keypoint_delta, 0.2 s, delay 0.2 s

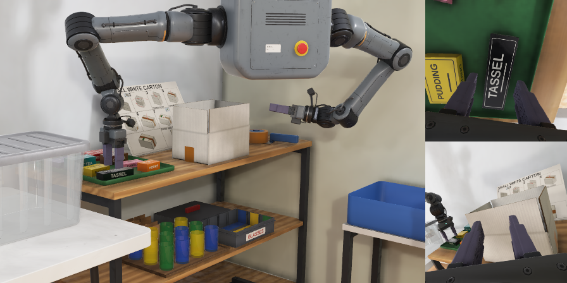R 238 339 2514, -97 -14 20, 17 16 97, 40. L -334 497 2203, 0 100 0, 67 0 -74, 57. Base. Camera 551, 0 19 98, 100 -1 0

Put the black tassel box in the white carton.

R500500501500500499500499499 L497532495483501520514500486 B500500500
